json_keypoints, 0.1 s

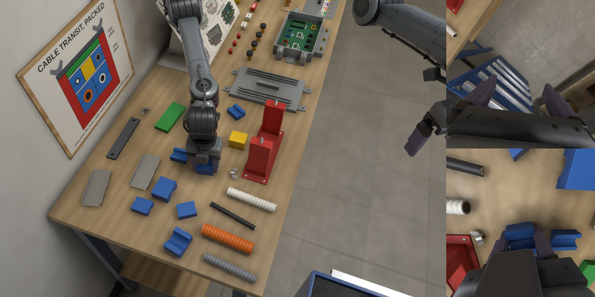R 372 -265 17, 0 0 -100, -40 -91 0, 50. L 610 197 276, 0 0 -100, 0 100 0, 94. Base. Camera 925 -366 894, -56 15 -81, 27 96 0
{"right": {"points": [371.7, -265.7, 137.4, 385.7, -233.6, 17.4, 357.6, -297.4, 17.3]}, "left": {"points": [610.4, 197.0, 396.2, 610.4, 254.0, 276.2, 610.4, 140.0, 276.2]}, "base": [0.0, 0.0, 0.000]}

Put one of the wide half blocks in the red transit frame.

{"right": {"points": [370.9, -262.9, 159.3, 383.1, -235.4, 39.4, 358.8, -289.9, 39.3]}, "left": {"points": [610.3, 197.2, 396.2, 610.3, 254.2, 276.2, 610.4, 140.2, 276.2]}}
